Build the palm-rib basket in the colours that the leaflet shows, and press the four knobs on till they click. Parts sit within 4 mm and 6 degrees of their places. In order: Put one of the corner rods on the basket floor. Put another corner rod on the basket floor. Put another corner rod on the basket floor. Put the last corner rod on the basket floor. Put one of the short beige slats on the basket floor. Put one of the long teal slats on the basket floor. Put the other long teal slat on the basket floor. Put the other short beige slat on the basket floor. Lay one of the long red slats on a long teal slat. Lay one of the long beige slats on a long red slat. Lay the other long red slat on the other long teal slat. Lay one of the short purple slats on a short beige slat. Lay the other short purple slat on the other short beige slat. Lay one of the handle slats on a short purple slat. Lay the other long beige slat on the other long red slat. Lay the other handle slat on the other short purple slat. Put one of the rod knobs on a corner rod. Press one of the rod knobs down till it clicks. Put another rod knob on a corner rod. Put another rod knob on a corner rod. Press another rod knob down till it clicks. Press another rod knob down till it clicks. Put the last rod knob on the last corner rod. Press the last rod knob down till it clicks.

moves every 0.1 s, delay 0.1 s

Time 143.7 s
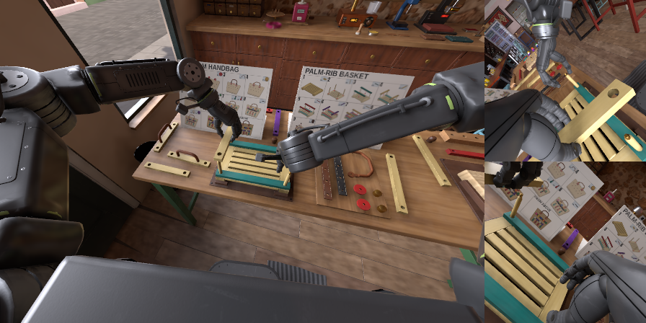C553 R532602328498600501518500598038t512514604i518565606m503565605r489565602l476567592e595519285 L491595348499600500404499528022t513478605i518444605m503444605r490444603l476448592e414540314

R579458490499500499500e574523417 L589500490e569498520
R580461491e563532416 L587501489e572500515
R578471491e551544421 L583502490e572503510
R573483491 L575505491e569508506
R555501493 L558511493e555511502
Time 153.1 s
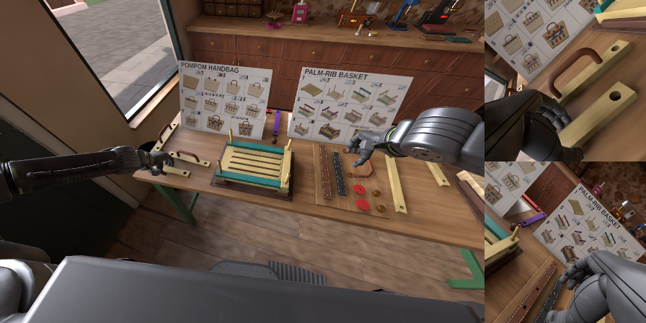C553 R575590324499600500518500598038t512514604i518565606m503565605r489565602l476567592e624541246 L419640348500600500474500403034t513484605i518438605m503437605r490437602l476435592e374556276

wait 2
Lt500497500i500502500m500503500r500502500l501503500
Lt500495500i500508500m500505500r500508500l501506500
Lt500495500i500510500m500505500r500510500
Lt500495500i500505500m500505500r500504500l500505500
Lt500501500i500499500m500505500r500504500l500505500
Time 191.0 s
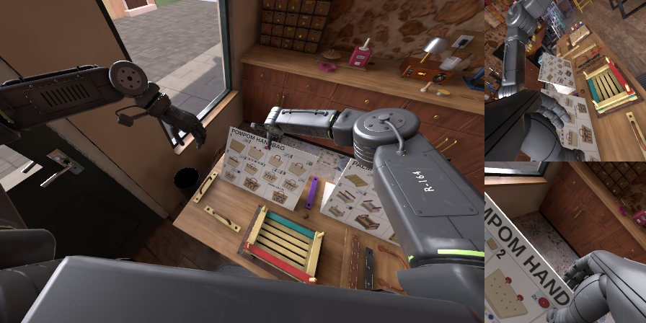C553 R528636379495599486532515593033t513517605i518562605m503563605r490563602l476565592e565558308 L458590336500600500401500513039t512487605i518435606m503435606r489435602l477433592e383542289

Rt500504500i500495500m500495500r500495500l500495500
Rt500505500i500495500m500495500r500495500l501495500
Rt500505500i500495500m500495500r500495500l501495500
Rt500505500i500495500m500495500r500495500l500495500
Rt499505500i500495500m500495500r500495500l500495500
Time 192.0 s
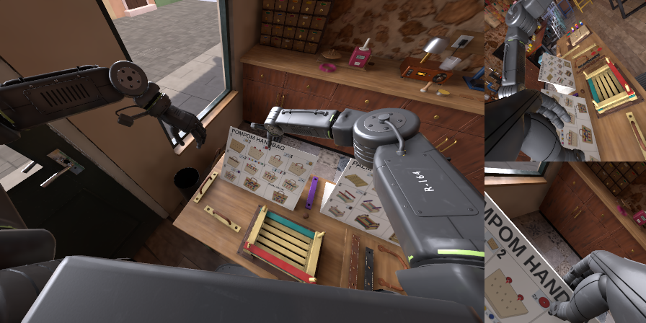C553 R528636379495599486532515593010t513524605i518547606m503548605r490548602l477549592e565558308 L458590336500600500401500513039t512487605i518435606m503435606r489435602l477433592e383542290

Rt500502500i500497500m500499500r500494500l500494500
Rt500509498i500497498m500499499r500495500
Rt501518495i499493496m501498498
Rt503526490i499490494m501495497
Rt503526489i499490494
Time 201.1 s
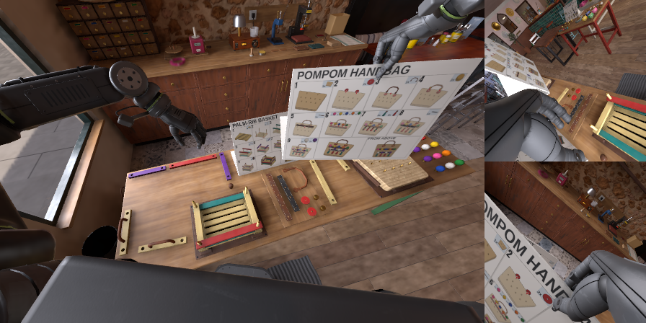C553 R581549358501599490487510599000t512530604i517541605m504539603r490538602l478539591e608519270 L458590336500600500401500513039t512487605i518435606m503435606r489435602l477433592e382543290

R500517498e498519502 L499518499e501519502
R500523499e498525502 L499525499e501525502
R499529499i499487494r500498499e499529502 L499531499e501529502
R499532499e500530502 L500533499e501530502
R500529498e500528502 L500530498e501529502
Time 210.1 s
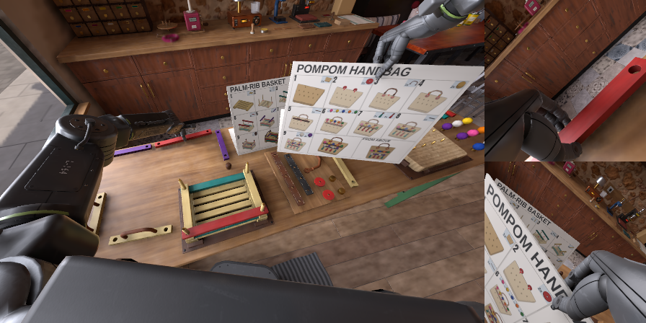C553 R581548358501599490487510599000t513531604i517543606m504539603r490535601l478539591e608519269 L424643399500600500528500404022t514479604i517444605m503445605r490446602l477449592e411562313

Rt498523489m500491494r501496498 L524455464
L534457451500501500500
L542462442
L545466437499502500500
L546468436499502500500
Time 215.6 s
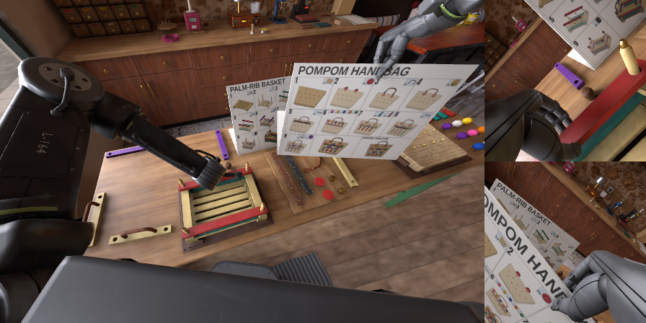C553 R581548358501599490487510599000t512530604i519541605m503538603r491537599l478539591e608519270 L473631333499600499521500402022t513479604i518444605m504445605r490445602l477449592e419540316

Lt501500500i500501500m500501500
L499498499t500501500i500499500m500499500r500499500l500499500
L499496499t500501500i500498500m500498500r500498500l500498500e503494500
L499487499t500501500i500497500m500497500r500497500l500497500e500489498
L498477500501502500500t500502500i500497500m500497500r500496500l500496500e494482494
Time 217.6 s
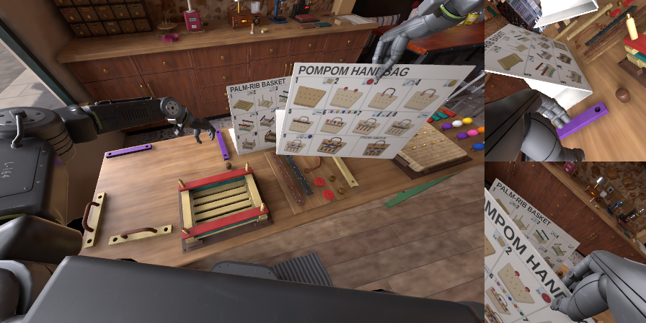C553 R581548358501599490487510599000t513530604i520541605m503538603r491537599l478539591e608519269 L459627374500600500409500458038t513486605i517436605m503435605r489435602l477433592e400558307

L501513498
hold
Ri499489495m501491494r501497498
hold
hold
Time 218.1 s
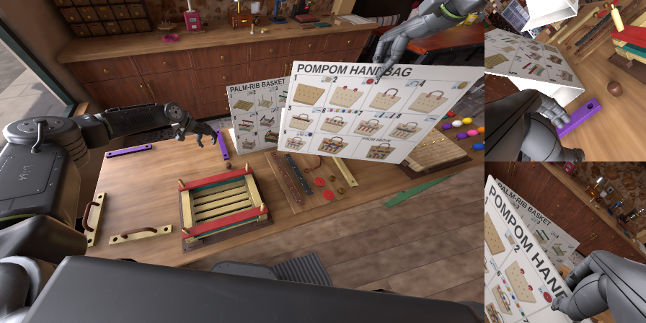C553 R581548358501599490487510599000t513531604i517543605m504538603r491535598l478539591e608519270 L459631374500600500407500462038t513486605i517436605m503435605r489435602l477433592e401560308

Ri500486494r500501500 B503503496
B512511486
B522521475
Rt501524489i502488495m501490493r499504502 B527525470
B523522475
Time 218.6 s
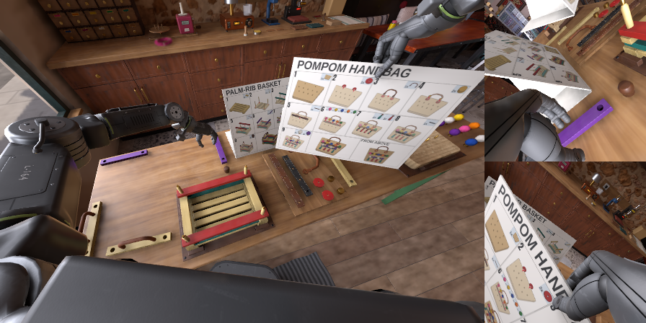C553 R581549359501599490487510599000t513531604i514543605m503538603r491537599l478539591e607519271 L459631375500600500407500462038t513486605i517436605m503435605r489435602l477433592e401561309

B512512487
Ri502487495m501491494
hold
Rt499523489i502485494
hold
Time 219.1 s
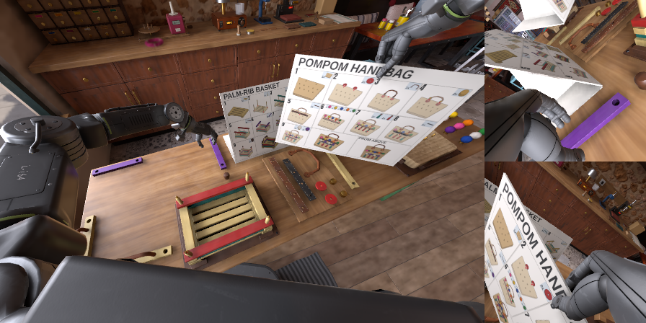C553 R581548357501600491487509599000t514531604i516543606m503538603r490540600l478539591e607519271 L459630375500600501407500462038t513486605i517436605m503435605r489435602l477433592e400560309

hold
hold
Ri501488495m501489493
R501497495
hold
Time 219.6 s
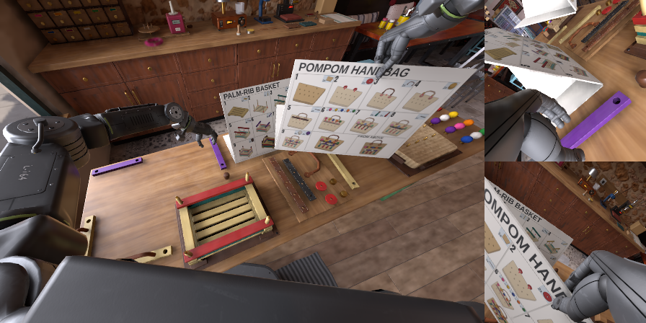C553 R581548358501599490487510599000t512531604i515541605m504539603r490540600l478539591e608519269 L459631374500600500407500462038t513486605i517436605m503435605r489435602l477433592e401560307

Rm501491494
hold
hold
Rm501490493 L507504502
L515509505
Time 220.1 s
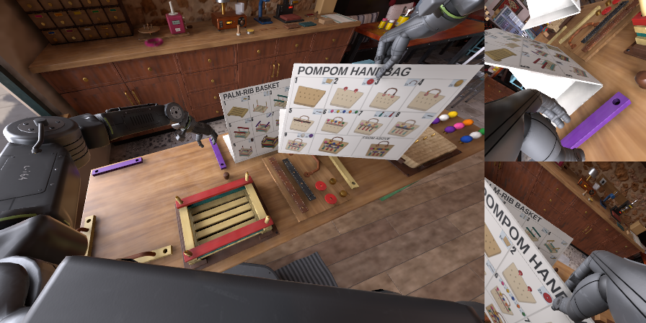C553 R581548358501599490487510599000t512530604i514541605m503539603r490540600l478539591e608519270 L459631374500600500407500462038t513486605i517436605m503435605r489435602l477433592e402561308

L520513507
L520512507
Rt499525488m500491494 L514509504
hold
hold
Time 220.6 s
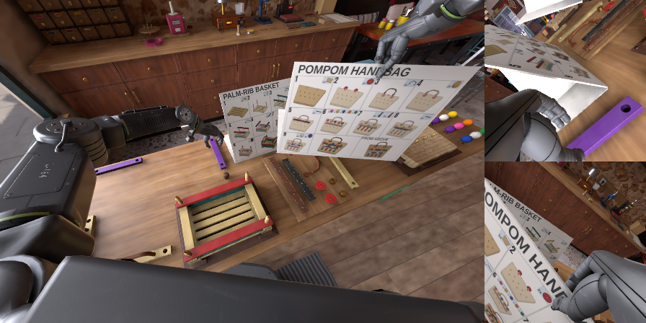C553 R581549358501599490487510599000t512530604i514541605m504539603r490540600l478539591e608519269 L466635377500600500407500462038t513486605i517436605m503435605r489435602l477433592e408564311

hold
hold
hold
L501506499500501501500t500496500i500501500m500501500r500502500l500502500
L502513499t500491499i500504500m500502500
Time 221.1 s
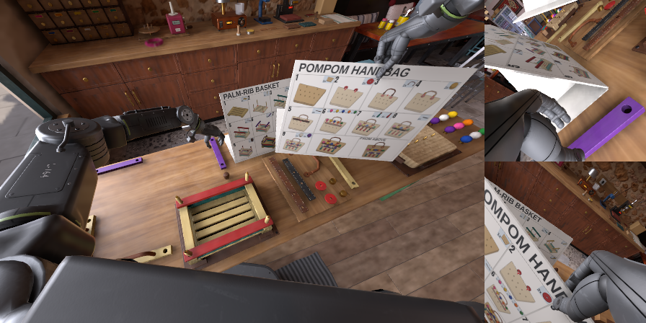C553 R581548358501599490487510599000t512530604i514541605m504539603r490540600l478539591e608519270 L466636377500600500407500462037t513485605i517436605m503435605r489436602l477433592e408564311

L502520499t500497500i500501500m500501500r500501500
L502523499500501500500t499501500m500501500
L501523499
L500521498
L500516498t500501500
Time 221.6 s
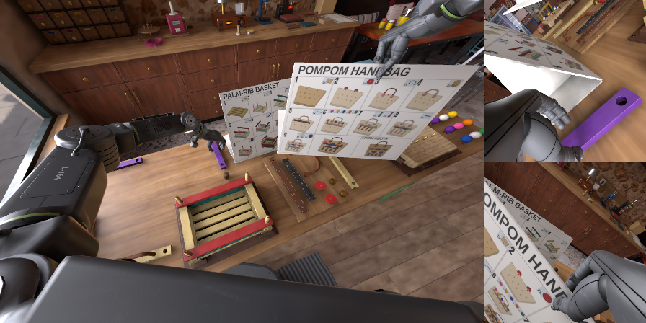C553 R581548358501599490487510599000t512530604i514541605m504539603r490540600l478539591e608519270 L467644377500600500407499463034t512483605i517437605m504437605r489437602l477435592e411569312

L499511498
L499506499
Rt498525489i502487495
hold
hold
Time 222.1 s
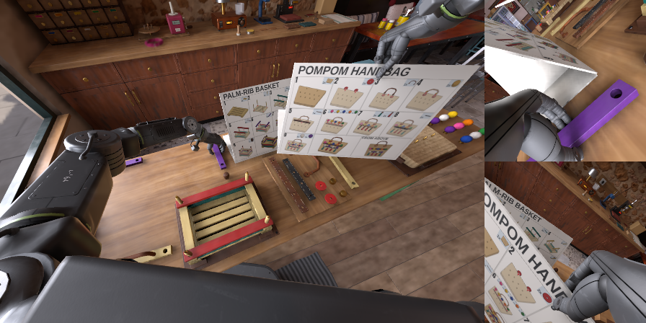C553 R581548358501599490487510599000t512530604i516541605m504539603r490540600l478539591e608519270 L467648377500600500407500463034t512484605i517437605m504437605r489437602l477435592e413573311

Rt498525488i501489495 Lt500497500i500503500m500503500r500503500l500502500
Lt500495500i500509500m500505500r500508500l500508500
L500499498t500495500i500506500m500505500l500510500
Lt500495500i500506500m500505500l500505500
Lt500500499i500501500m500505500r500504500l501504500
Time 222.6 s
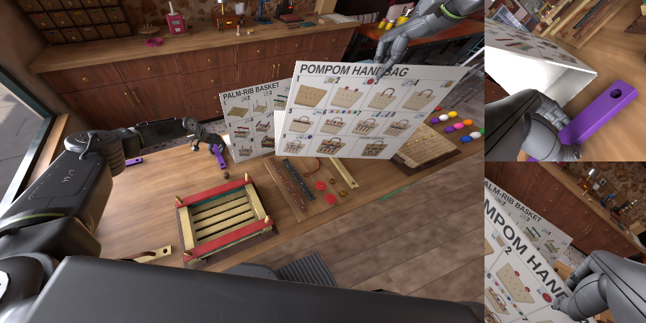C553 R581548358501599490487510599000t511531604i515542605m505540603r490540601l478539591e608519270 L467648377500600500407500463025t512480605i517443606m504442605r489444602l476443592e413573311

Rt499524489i501487494m500489493 Lt500498500i500502500m500501500r500501500l501504500
Lt501493498i500503499m500500499
Lt501487497i500506498m500500499r500501500
Ri499490496 Lt501486497i500506498m500502499
Lt501488497i500507498m500503499r501502499
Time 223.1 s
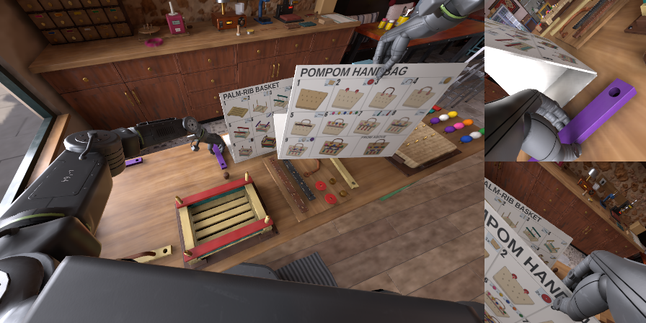C553 R581548358501599490487510599000t512531604i519541605m504540603r490541601l477539591e608519270 L467648377500600500407500463022t513478604i517444605m504443605r489444603l477447592e413573311

Ri498492497 Li500508498m500504499r501503499
Lt500489497
Lm500503499r500502499
Rt500525489i497490496
hold
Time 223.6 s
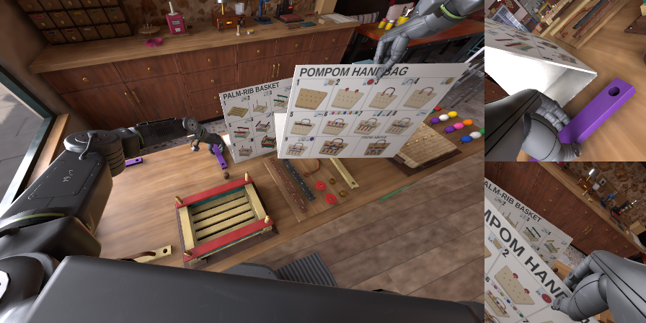C553 R581548358501599490487510599000t511531604i518542605m504540603r490540601l477539591e608519270 L467648377500600500407500463022t513478604i518444605m503444605r489445602l477447592e413573311

hold
Ri500489495
hold
hold
Rt500525488i496491496m501488492
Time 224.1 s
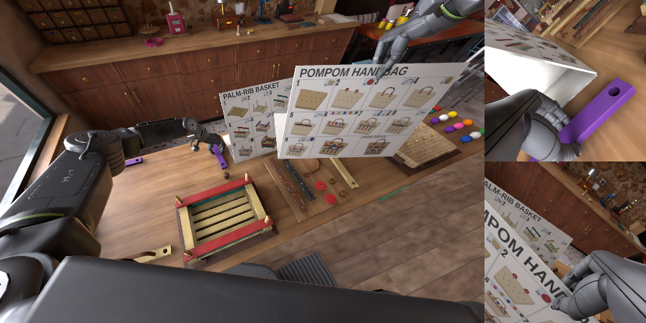C553 R581548358501599490487510599000t512530605i522540605m504540603r490541601l477540591e608519270 L467648377500600500407500463022t513478604i518444605m503444605r489445602l477447592e413573311

Ri495494498
hold
Rt501525488i497490496
Rt501524489i498487495
hold
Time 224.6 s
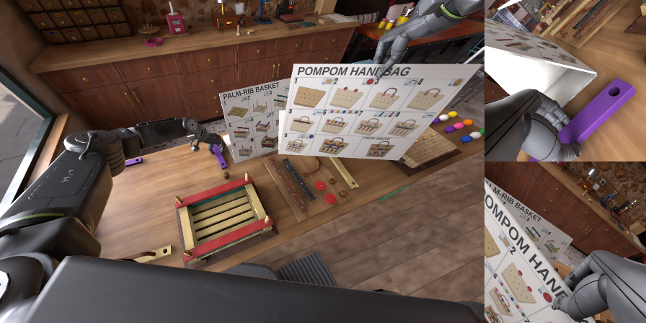C553 R581548358501599490487510599000t512532604i517543606m504540603r490540601l478539591e608519270 L467648377500600500407500463022t513478604i518444605m503444605r489445602l477447592e413573311

Ri500485494 L500497498
L500488498e498491501
L500477497e494483502
L501463488e483472499
L504454474e474464495
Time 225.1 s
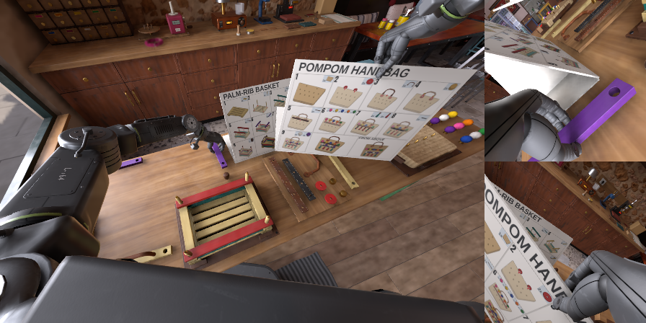C553 R581549358501599490487510599000t512531604i516542605m504539603r490540601l478539591e608519269 L467644377500600500407500463022t513478604i518444605m503444605r489445602l477447592e412570312

L508451455500501500500e466457488
L511453439e464455483
L515456428t499488497r500501500e467457480
L519459424499502499500e474459481
L525460424
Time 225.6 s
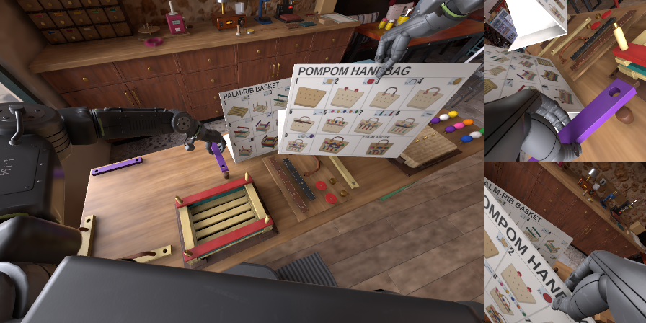C553 R581548358501599490487510599000t512531604i516542605m504539603r490540601l478539591e608519270 L472624354499600501407500464022t513478604i518444605m503444605r489444602l477447592e397550305

L531461426498502500500
L539461431498502500500
L547461436
L554462441499502500500
L558466445e538480522
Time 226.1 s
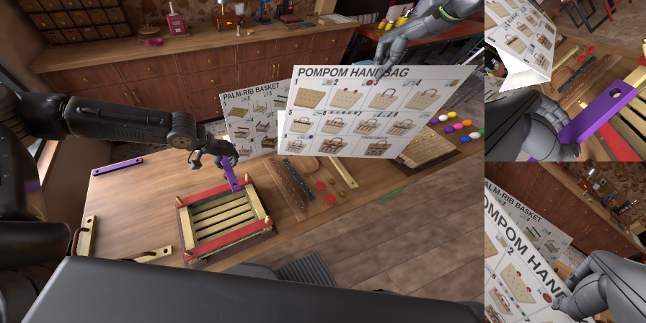C553 R581549358501599490487510599000t512531604i516542605m504539603r490540601l478539591e608519270 L488609327499600500406499466022t512478604i518444605m503444605r489444602l477447592e398539305

L559478449e547487527
L555492454499501499500e551497527
L541508466
L524518479
L510516490500501499500
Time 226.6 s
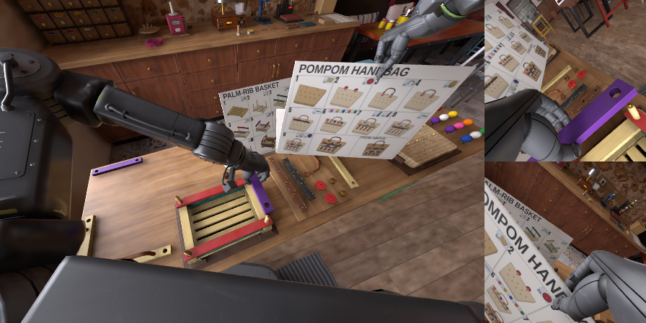C553 R581548358501599490487510599000t512531604i516542605m504539603r490540601l478539591e607519270 L506604312499600500406499467022t512478604i518444605m503444605r489444602l477447592e413535313

hold
L499503498
hold
hold
hold
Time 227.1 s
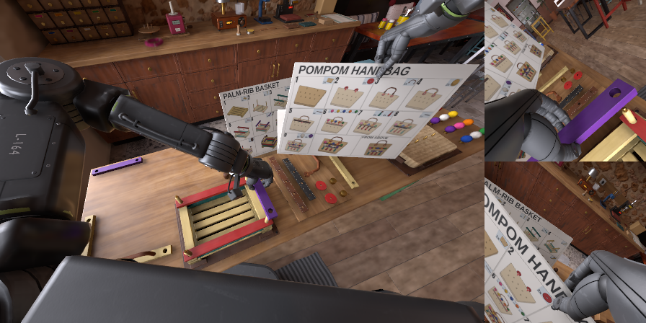C553 R581548358501599490487510599000t512531604i516542605m504539603r490540601l478539591e608519270 L508608310499600500405499468022t512478604i518444605m503444605r489444602l477447592e416539315

hold
hold
Rt500525488 L498500499
hold
hold
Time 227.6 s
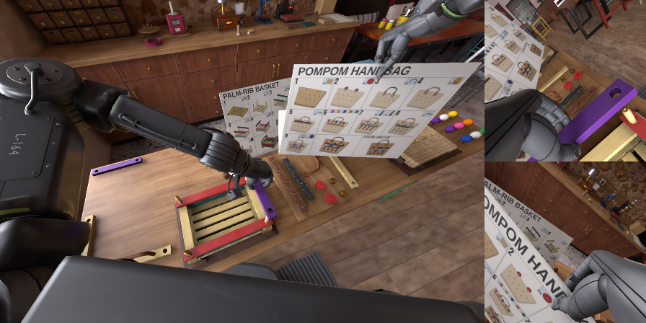C553 R581548358501599490487510599000t512531604i516542605m504539603r490540601l478539591e608519270 L508608310499600500405499468022t512478604i518444605m503444605r489444602l477447592e416539315

L499505499500499500500
L499510500
L499515500500498500500
L499517500
L499517499
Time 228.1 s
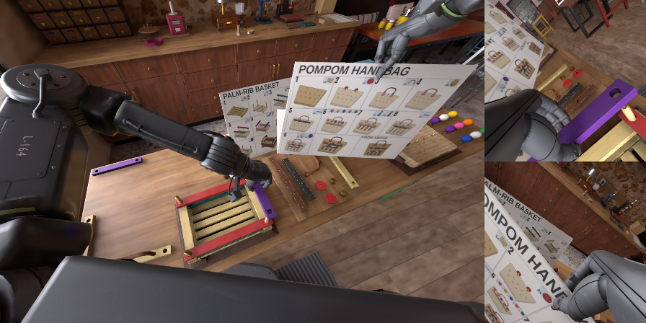C553 R581548358501599490487510599000t512531604i516542605m504539603r490540601l478539591e608519270 L508612311499600500406499466022t512478604i518444605m503444605r489444602l477447592e416543316

L499515499
L499513499
L499512499
hold
L499504498
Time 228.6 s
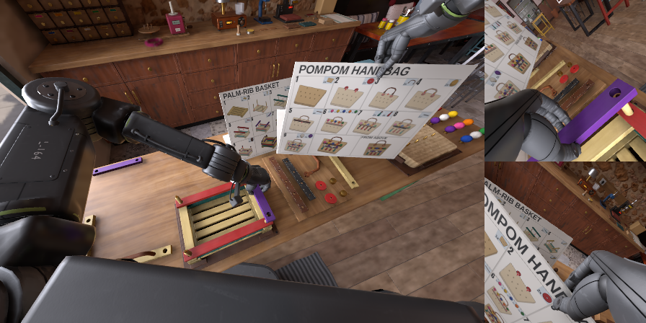C553 R581548358501599490487510599000t512531604i516542605m504539603r490540601l478539591e608519270 L508618311499600500406499466022t512478604i518444605m503444605r489444602l477447592e417548316

hold
hold
Lt501489497r500503499
hold
L499504499501500500500
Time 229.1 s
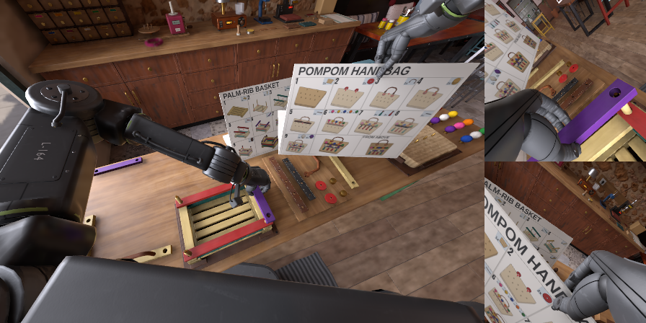C553 R581548358501599490487510599000t512531604i516542605m504539603r490540601l478539591e608519270 L508618311499600500406499466022t513478604i518444605m503444605r489445602l477447592e417548316

L499512499501499500500
Re499499502 L499520498e504515501
L499524498
L499523498
L500518498
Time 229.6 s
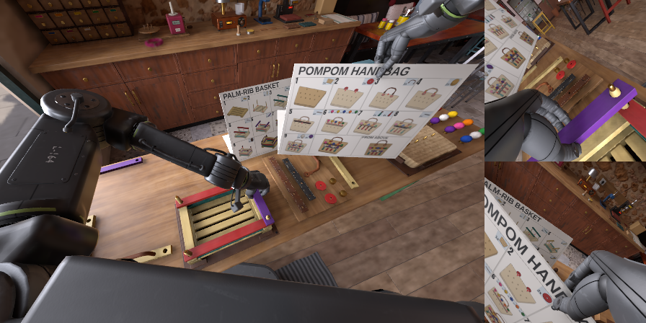C553 R581548358501599490487510599000t512531604i516542605m504539603r490540601l478539591e608519270 L508626311499600500406499465022t513479604i518444605m503444605r489445602l477447592e418554317

L500511498
L499505499
Rt499525488m501490493
hold
hold
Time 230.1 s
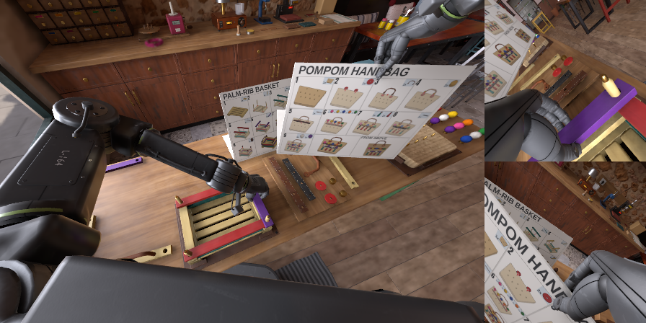C553 R581548358501599490487510599000t512531604i516542605m503539603r490540601l478539591e608519270 L508629310499600500406499465022t513479604i518444605m503444605r489445602l477447592e418557317

Lt500491499i499505499m500502500r500501500
Lt500497500i500502500m500501500
L499498499t500501500i500499500m500499500r500499500l500499500
L499496499r500499500l500498500
L499487499t500502500i500498500m500498500r500498500l500497500
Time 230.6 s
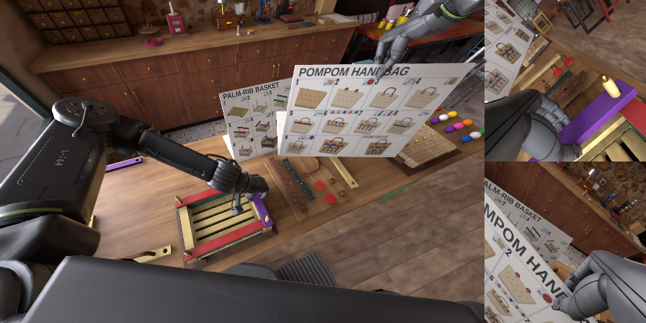C553 R581548358501599490487510599000t511531604i516542605m503540603r490540601l478539591e608519270 L508629311499600500406499465024t513480605i518444606m503443605r489444602l477447592e418557317

L498476499500499500500t500502500i500497500m500497500r500497500l500497500
L492462501500496500500t500505500i500493500m500494500r500493500l500493500
L481453504500492500500t500505500m500494500r500493500l500489500e479464491
L461456511500487500500i500495500m500495500l500490500e459467479
L441465517500483500500e442473466
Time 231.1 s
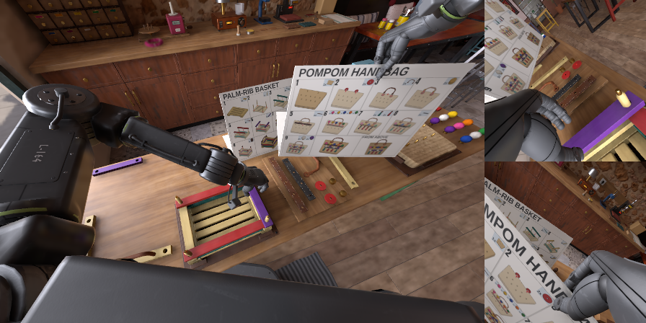C553 R581549358501599490487510599000t511531604i516542605m503540603r490540601l478539591e608519270 L503615312499600501409500459036t513485605i518436606m503437605r489436602l477435592e411547314

L426482521500480500500e431488454
L419494523500479500500e429498445
L417505523500477500500r501499500e435508440
L417510524500476501500e444513438
L417513524500474501500e452514437
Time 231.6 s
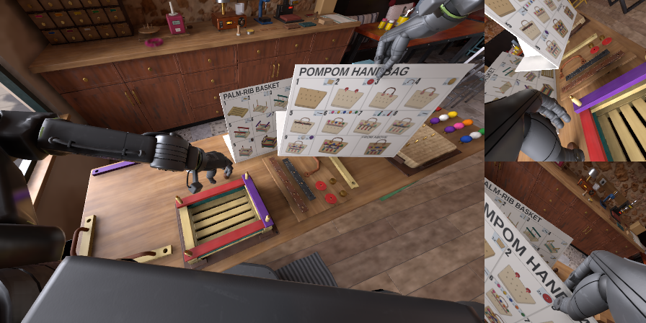C553 R581548358501599490487510599000t511531604i516542605m503540603r490540601l478539591e608519270 L476611321500600501423501436038t513486605i518435606m503435605r489435602l477433592e389544298

L417514524500473501500
Rt500525488i500486494m501490494 L416514524500473501500
L416514524500472501500
L416514524500472501500
Ri498490496 L416514524500472501500
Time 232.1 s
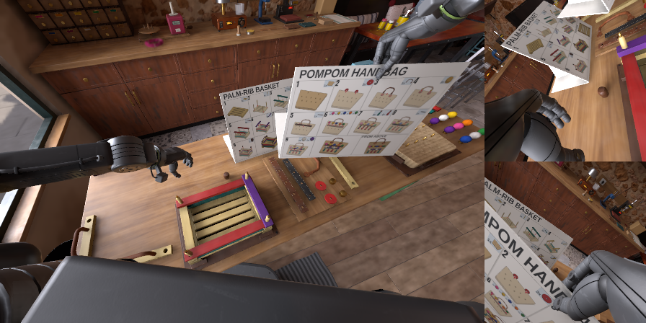C553 R581549358501599490487510599000t511530604i519540605m504540603r490541601l477539591e608519270 L440617333500600500455500411038t513486605i518435606m503435605r490435602l477433592e371552269

Rt501526487i498494497 L416514524500472501500
L415514524500472501500
Ri499491496m501489493 L415514524500472501500
L415514524500473501500
L416514524501474501500
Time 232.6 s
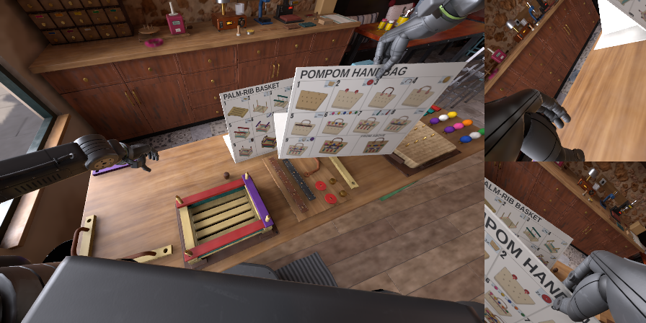C553 R581549358501599490487510599000t511530604i519541605m503540603r490541601l477539591e608519270 L406623343501600499492500400038t513486605i518435606m503435605r490435602l477433592e368554258

Ri498492497m501490494 L416513524501475501500
L416513524501476501500
L417513524500477502500
Rt501525489i498490496m501489493 L421515523500480502500
L428516520501483502500
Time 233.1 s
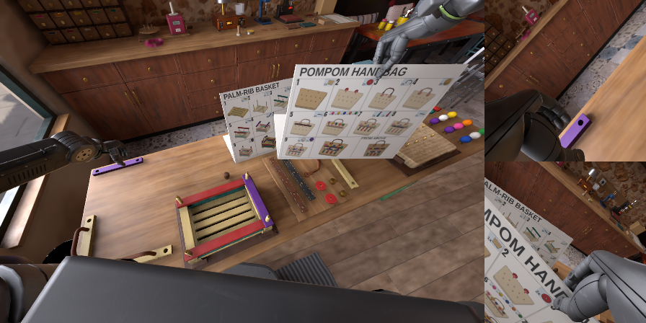C553 R581549358502599490487510599000t512531604i519542605m504540604r490541601l478539591e608519270 L373628354501600499524499403038t513486605i518435606m503435605r490435602l477433592e369554263

L445519515501487501500
L463520509501490501500
L480515504
hold
Rt502526488
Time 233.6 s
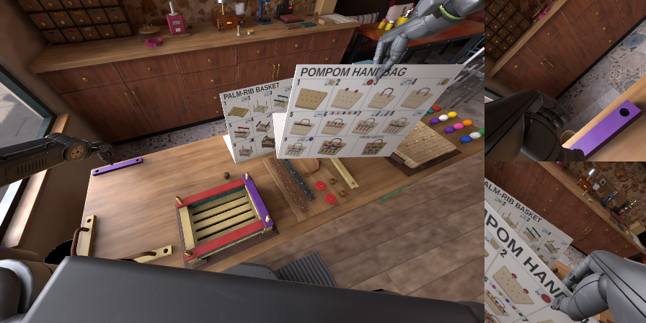C553 R581549358502599490487510599000t512530604i520541605m503540604r490541601l477539591e608519270 L358635358501600500537500407038t513486605i518435606m503435605r490435602l477433592e372555270

hold
L500499499500500501500
hold
hold
L501506499t500497500i500502500r500502500l500502500
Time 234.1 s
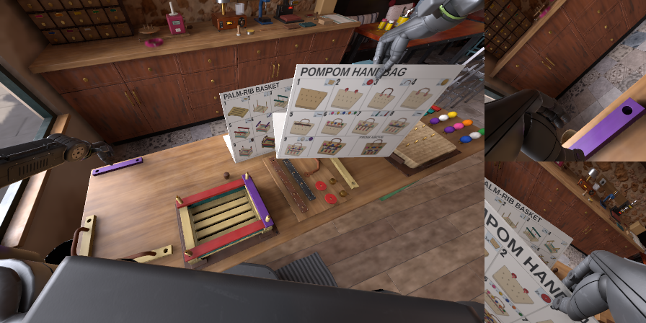C553 R581549358502599490487510599000t512530604i520541605m503540604r490541601l478539591e608519270 L358636358500600500537500407038t513486605i518435606m503435605r490435602l477433592e372555271

L502513499t500492499i500504499m500502500
L502520499500501500500t500498500i500501500m500501500
L501523499i500501500m500502500
L501523500i500499500
Rt502526488m501489492 L501521499
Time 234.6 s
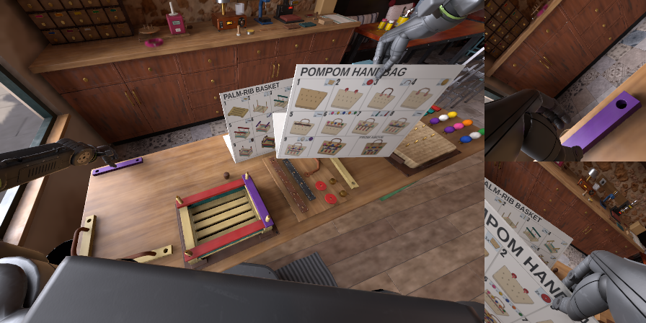C553 R581549358502599490487510599000t512530604i520541605m503540604r490541601l478539591e608519270 L358643359500600500536500407033t513483605i518438605m503437605r490437602l477435592e373558274

L501516499
L500511498
L501506499
hold
hold
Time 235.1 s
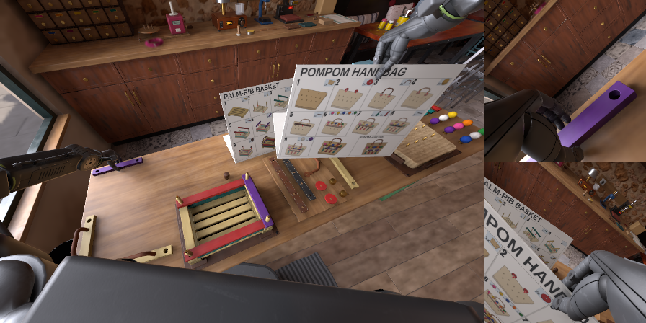C553 R581549358502599490487510599000t513530604i520541605m504540603r490540601l478539591e608519270 L358648359500600500536500407034t512484605i518437605m503438605r490437602l477435592e375560277

Rt503526488i497490496m501488492
hold
hold
hold
hold
L502498498
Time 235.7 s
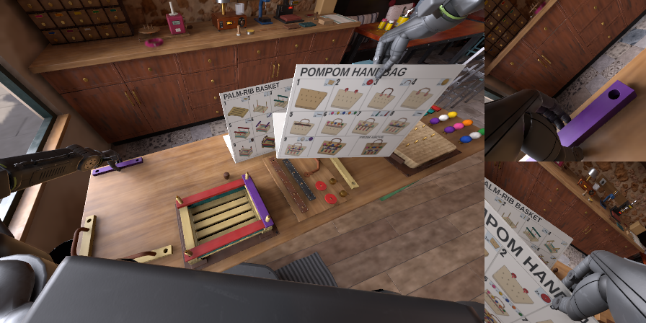C553 R581549358502599490487510599000t513530604i521541605m503539603r490540601l478539591e608519270 L358648359500600500536500407034t512484605i518437605m503438605r490437602l477435592e375560277

hold
hold
Rt503526487i496489495
hold
hold
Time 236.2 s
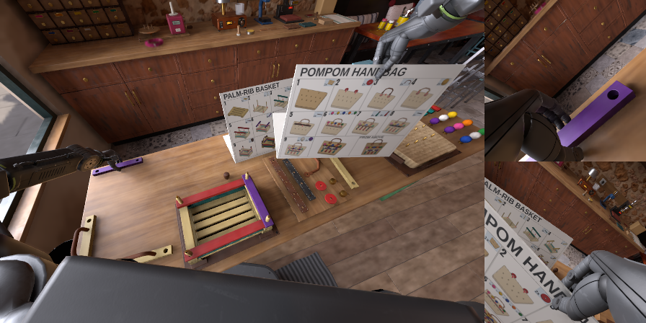C553 R581549358502599490487510599000t514530604i522540605m503539603r490540601l478539591e608519270 L359648358500600500536500407034t512484605i518437605m503438605r490437602l477435592e375560277

Lt500495500i500505500m500505500r500505500l500504500
Li500510500m500510500r500510500l500510500
Lt500495500m500505500r500505500
Ri494488494l501500500 Lt500495500i500504500m500505500r500505500l500504500
Lt500497499i500499500m500500499r500505500l500504500
